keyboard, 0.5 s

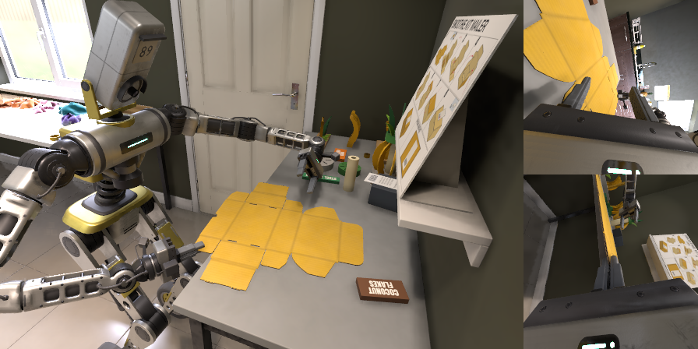R -167 586 651, 83 0 55, 0 -100 0, 2. L 156 486 866, -30 24 -92, -51 -86 -6, 70. Base. Camera 1407, 1 47 88, 100 -2 0

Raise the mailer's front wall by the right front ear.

R> a40 f1 s10 e3 l1 x2
